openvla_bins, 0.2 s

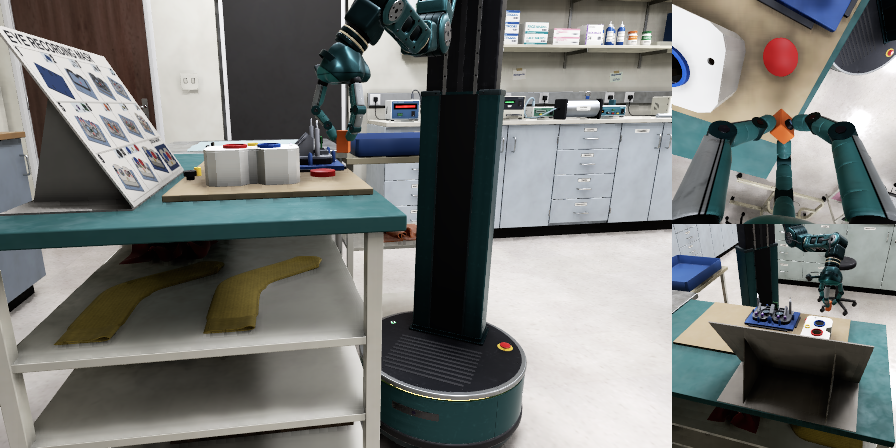R 16 -175 861, 1 97 24, 100 -2 2, 23, tips 0 -20 152, 17 10 152, -18 10 152. Base. Camera 1014, -1 -97 -26

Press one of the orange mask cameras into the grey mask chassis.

129 94 109 103 153 127 14 128 128 128 128 128 128 128 128 128 128 128 128
